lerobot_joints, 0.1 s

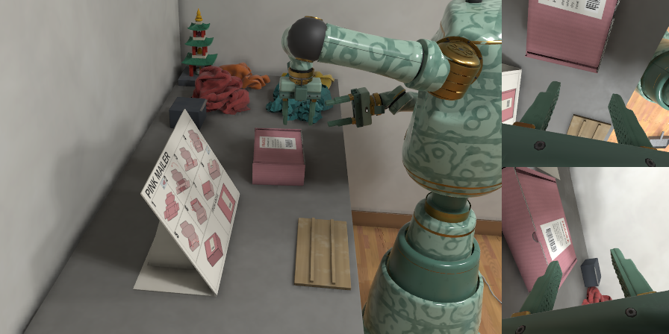R joints -4 27 -42 129 -16 -37 -41, 392 -43 973, 84 50 -20, 18 8 98, 60. L joints 111 30 -117 108 121 -81 32, 433 129 1013, 0 1 -100, -90 -43 0, 60. Torso joints 381. Base. Camera -52 1425 1659, 38 -78 -50, -90 -45 2
{"right_j1.pos": -3.7, "right_j2.pos": 26.6, "right_j3.pos": -42.3, "right_j4.pos": 129.1, "right_j5.pos": -16.2, "right_j6.pos": -37.2, "right_j7.pos": -40.7, "right_grip.pos": 55, "left_j1.pos": 111.0, "left_j2.pos": 30.2, "left_j3.pos": -117.2, "left_j4.pos": 108.3, "left_j5.pos": 120.6, "left_j6.pos": -80.8, "left_j7.pos": 31.5, "left_grip.pos": 55, "t1.pos": 380.7, "forward.pos": 0.0, "left.pos": 0.0, "turn_left.pos": 0.0}

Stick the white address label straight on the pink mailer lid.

{"done": true}
